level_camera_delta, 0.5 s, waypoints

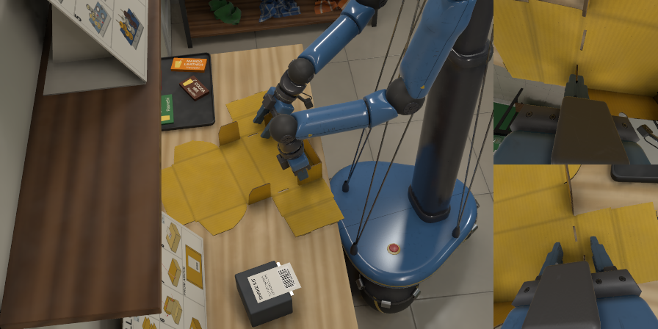R -77 1556 1382, -55 81 -21, -35 0 94, 55. L 34 1530 1174, 20 98 8, -34 -1 94, 3. Base. Camera 1580, -6 78 62, 100 8 0

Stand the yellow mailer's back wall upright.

R489506497499500501489 L425493469498500503523 B500500500
